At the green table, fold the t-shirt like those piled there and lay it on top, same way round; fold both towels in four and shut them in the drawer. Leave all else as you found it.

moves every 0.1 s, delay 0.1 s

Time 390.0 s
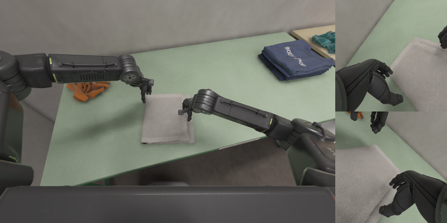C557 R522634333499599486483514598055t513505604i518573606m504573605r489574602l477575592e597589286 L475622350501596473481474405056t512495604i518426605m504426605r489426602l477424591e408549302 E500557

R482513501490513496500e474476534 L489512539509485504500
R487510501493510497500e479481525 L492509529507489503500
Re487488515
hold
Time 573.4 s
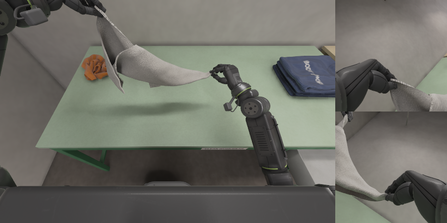C557 R545592355449551570490416554000t511533605i519544606m504544608r489539602l477540592e588617246 L458534348547572550471567432000t512467605i518456606m504459605r490462602l477460592e386569276 E500557

R482514502493490505500e514490512 L517466491511500498500
R480514502493489505500e511492513 L518467491510500498500
R477513502494489505500e507493515 L520468491510500497500
R474512502494489506500 L521469491509500497500
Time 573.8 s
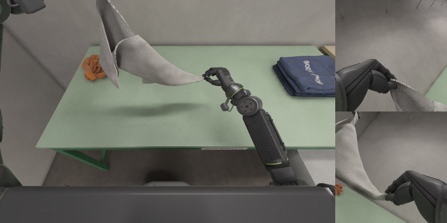C557 R539597356439553559488420559000t511533605i519544606m504544607r489539602l477540592e592614249 L463523346548565558472575440000t512467605i518456606m504459605r490462602l477460592e389567282 E500557

R472511502494489506500 L522470491509500497500
R470510502493489506500 L524470491509499498500
R469509502493489505500 L525471491510499498500
R467507503493489505500 L526471491510500498500
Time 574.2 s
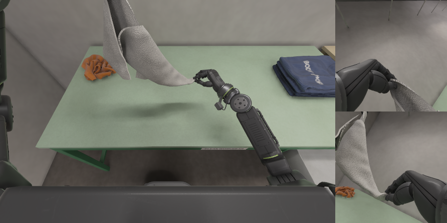C557 R530600356430552548486424563000t511533605i519544606m504544607r489539602l477540592e592613254 L470514344549558564474581447000t512467605i518456606m504459605r490462602l477460592e394564288 E500557

R465506503493489505500 L527473491510500497500
R463504503493489506500 L528473491509500497500
R464503503494490505500 L527476491509500497500
R474502502496492504500 L520482493
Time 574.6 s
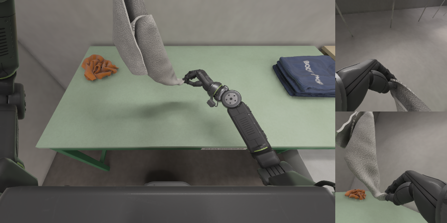C557 R518603357422551535483428567000t511533605i519544606m504544607r489539602l477540592e587614260 L478505342551550570476586455000t512467605i518456606m504459605r490462602l477460592e401561295 E500557

L512490495504500499500
R494499500499498501500
hold
hold
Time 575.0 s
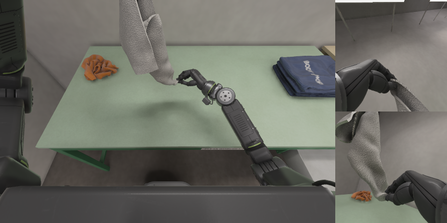C557 R513603358418550529481429568000t511533605i519544606m504544607r489539602l477540592e583614264 L482502341551547572477588459000t512467605i518456606m504459605r490462602l477460592e405559299 E500557

hold
hold
hold
R500499498
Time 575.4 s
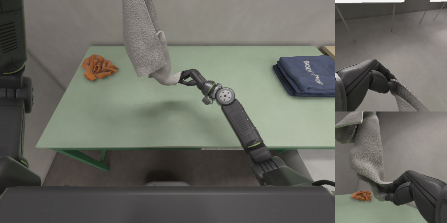C557 R513603358418550529481429568000t511533605i519544606m504544607r489539602l477540592e583614264 L483502341551546572477588459000t512467605i518456606m504459605r490462602l477460592e405559299 E500557

hold
hold
hold
hold
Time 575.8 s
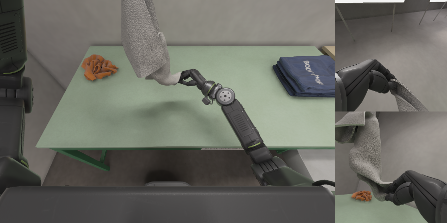C557 R513603357418550529481429568000t511533605i519544606m504544607r489539602l477540592e583614264 L482502341551546572477588459000t512467605i518456606m504459605r490462602l477460592e405559299 E500557

hold
hold
hold
hold
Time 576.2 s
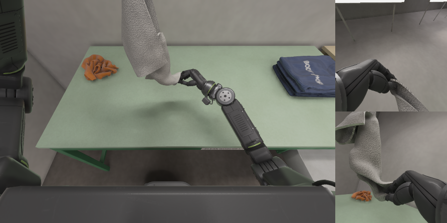C557 R513603357418550529481429568000t511533605i519544606m504544607r489539602l477540592e583614264 L482502341551546572477588459000t512467605i518456606m504459605r490462602l477460592e405559299 E500557

hold
hold
hold
hold
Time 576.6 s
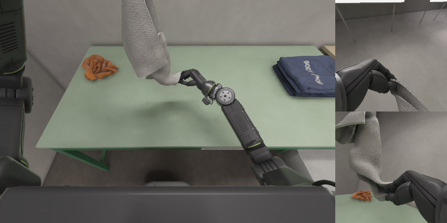C557 R513603357418550529481429568000t511533605i519544606m504544607r489539602l477540592e583614264 L482502341551546572477588459000t512467605i518456606m504459605r490462602l477460592e405559299 E500557

hold
hold
hold
hold
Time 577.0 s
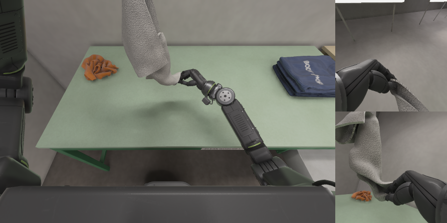C557 R513603357418550529481429568000t511533605i519544606m504544607r489539602l477540592e583614264 L482502341551546572477588459000t512467605i518456606m504459605r490462602l477460592e405559299 E500557

hold
hold
hold
hold
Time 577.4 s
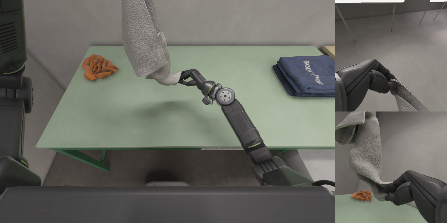C557 R513603357418550529481429568000t511533605i519544606m504544607r489539602l477540592e583614264 L482502341551546572477588459000t512467605i518456606m504459605r490462602l477460592e405559299 E500557

hold
hold
hold
hold
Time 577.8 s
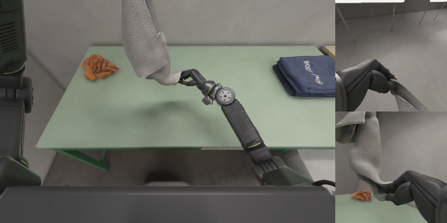C557 R513603357418550529481429568000t511533605i519544606m504544607r489539602l477540592e583614264 L482502341551546572477588459000t512467605i518456606m504459605r490462602l477460592e405559299 E500557

hold
R499500499t506534481i497480490m500489493r500502501l499503501
R497500499t503511495i499499498m499505498r499514502l497513503
R497501498t502482501i500521501m500523499r498530502l498525502
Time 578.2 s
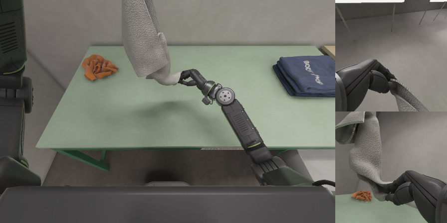C557 R513603357418550529481429568000t511533604i518544606m503544607r489540603l476541592e583614264 L482502341551546572477588459000t512467605i518456606m504459605r490462602l477460592e405559299 E500557

R497501497t502472500i499527499m501525499r499529500l502529499
R498502496t502467500i499524499r501518498l503522497
R498503495t500482499i499514498m501512499r502508498l502511498
R499503495t500494499m500505499r502505498l501505499
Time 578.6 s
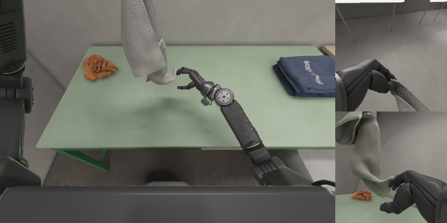C557 R512604357418550529481429568050t513507605i518570606m503569606r488569603l476572593e583615263 L482502341551546572477588459000t512467605i518456606m504459605r490462602l477460592e405559299 E500557

R500504494t500501500i500502500
R503504493499500499500
R507505490497500497500t500501500r500501500
R515506487496499496500
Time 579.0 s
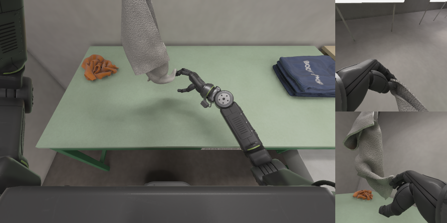C557 R512605355419551529481430569055t513505604i517573605m503573605r490574602l477575592e583615262 L482502341551546572477588459000t512467605i518456606m504459605r490462602l477460592e405559299 E500557

R522507483495499496500
R531508480495499496500
R537509476494498496500
R544511473494498496500
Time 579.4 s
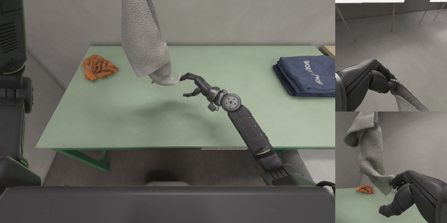C557 R519608350421556526477434572055t513506604i517573605m503573605r490574602l477575592e589613258 L482502341551546572477588459000t512467605i518456606m504459605r490462602l477460592e405559299 E500557

R549512470494498496500
R554513468495499496500
R554513468495499496500
R540509476497499497500
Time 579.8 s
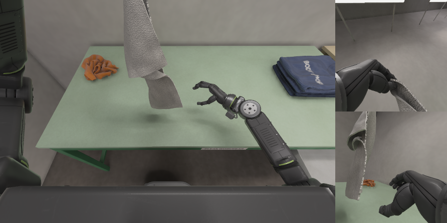C557 R535612341423560521474440576055t513506604i517573605m503573605r490574602l477575592e599610248 L482502341551546572477588459000t512467605i518456606m504459605r490462602l477460592e405559299 E500557

R523505485
R510502493499499499500 L499499499
hold
hold
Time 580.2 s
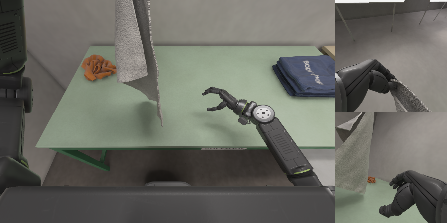C557 R543614337424562519472442577055t513506604i517573605m503573605r490574602l477575592e603607241 L482502341551546572477588459000t512467605i518456606m504459605r490462602l477460592e405559299 E500557

hold
hold
hold
hold
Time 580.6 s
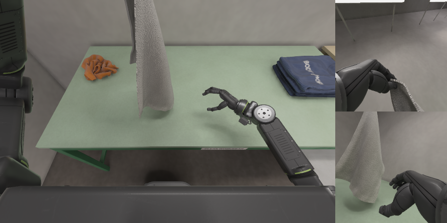C557 R543614337424563519471443577055t513506604i517573605m503573605r490574602l477575592e604607241 L482502341551546572477588459000t512467605i518456606m504459605r490462602l477460592e405559299 E500557

hold
hold
hold
hold
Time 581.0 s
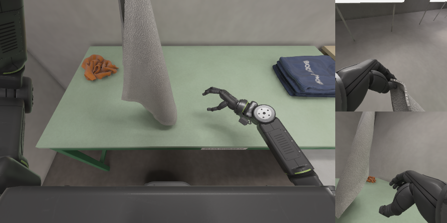C557 R543614337424563519471443577055t513506604i517573605m503573605r490574602l477575592e604607241 L482502341551546572477588459000t512467605i518456606m504459605r490462602l477460592e405559299 E500557

hold
hold
hold
hold
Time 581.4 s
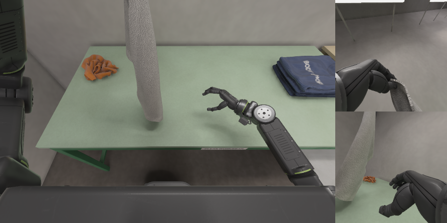C557 R543614337424563519471443577055t513506604i517573605m503573605r490574602l477575592e604607241 L482502341551546572477588459000t512467605i518456606m504459605r490462602l477460592e405559299 E500557

hold
hold
hold
hold
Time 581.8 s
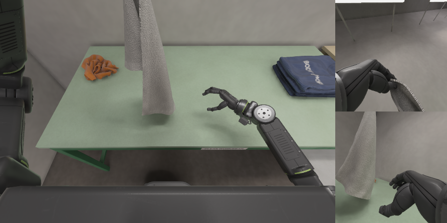C557 R543614337424563519471443577055t513506604i517573605m503573605r490574602l477575592e604607241 L482502341551546572477588459000t512467605i518456606m504459605r490462602l477460592e405559299 E500557

hold
hold
hold
hold
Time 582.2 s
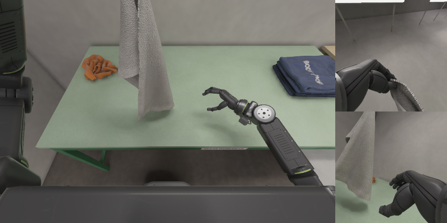C557 R543614337424563519471443577055t513506604i517573605m503573605r490574602l477575592e604607241 L482502341551546572477588459000t512467605i518456606m504459605r490462602l477460592e405559299 E500557

hold
hold
hold
hold
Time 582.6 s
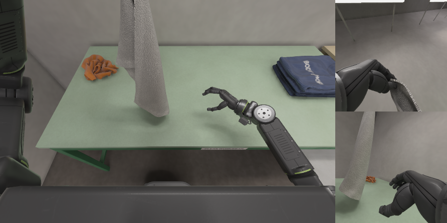C557 R543614337424563519471443577055t513506604i517573605m503573605r490574602l477575592e604607241 L482502341551546572477588459000t512467605i518456606m504459605r490462602l477460592e405559299 E500557

hold
hold
hold
hold
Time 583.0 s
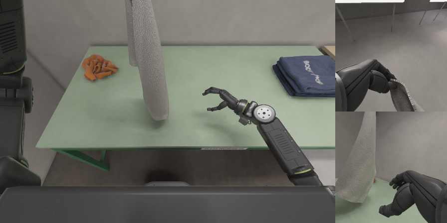C557 R543614337424563519471443577055t513506604i517573605m503573605r490574602l477575592e604607241 L482502341551546572477588459000t512467605i518456606m504459605r490462602l477460592e405559299 E500557

hold
hold
hold
hold
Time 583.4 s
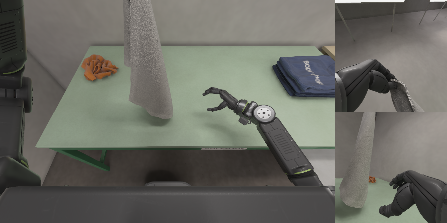C557 R543614337424563519471443577055t513506604i517573605m503573605r490574602l477575592e604607241 L482502341551546572477588459000t512467605i518456606m504459605r490462602l477460592e405559299 E500557

hold
hold
hold
hold
